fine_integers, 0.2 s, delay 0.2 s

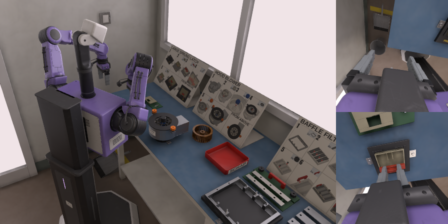R 451 57 62, 0 0 -100, -40 -92 0, 27. L 461 312 123, 0 0 -100, -39 -92 0, 94. Base. Camera -724 -915 983, 71 44 -55, 54 -84 4
45066,5704,6223,-30726,6356,-3,2687,46146,31175,12255,-30748,6305,31,9374,0,0,0

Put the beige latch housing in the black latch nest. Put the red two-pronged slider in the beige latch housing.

45230,5667,5671,-30728,6353,0,1700,46158,31170,12249,-30750,6305,35,9374,0,0,-3
